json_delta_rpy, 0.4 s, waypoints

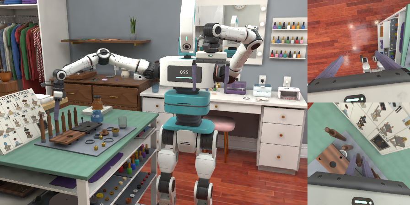R 405 -719 123, 9 -12 -99, -81 -59 0, 21. L 497 195 375, 0 0 -100, 0 -100 0, 128. Base. Camera 1813 364 654, -92 -30 -25, -31 95 0

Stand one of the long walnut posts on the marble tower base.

{"right": {"position": {"x": -6.5, "y": -4.7, "z": 83.4}, "grip": 0.12}, "left": {"position": {"x": -0.1, "y": 0.1, "z": 0.0}}, "base": {"forward": 0.2, "left": 0.0, "turn_left": 0.0}}
